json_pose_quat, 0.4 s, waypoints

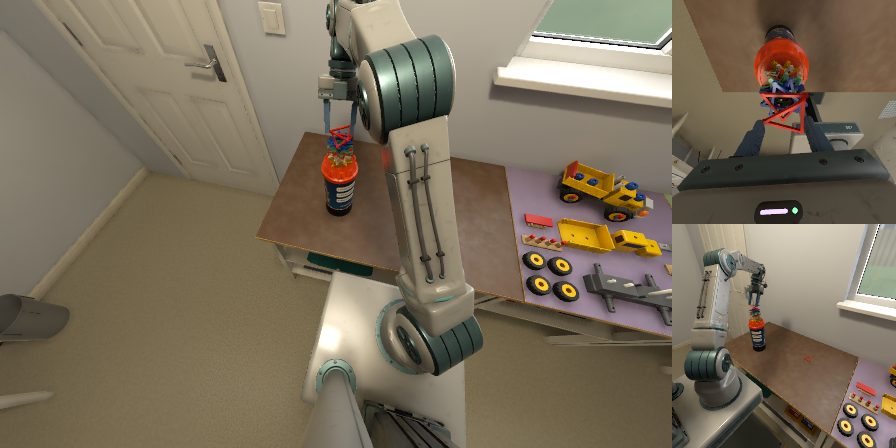R 499 284 1128, -39 -5 -92, 11 -99 1, 56. Base. Camera -13 167 1538, 47 12 -87, 24 -97 0
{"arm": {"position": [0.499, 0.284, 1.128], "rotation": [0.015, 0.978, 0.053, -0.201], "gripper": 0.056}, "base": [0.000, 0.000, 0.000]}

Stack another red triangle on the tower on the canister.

{"arm": {"position": [0.503, 0.292, 1.125], "rotation": [0.010, 0.978, 0.051, -0.201], "gripper": 0.046}}
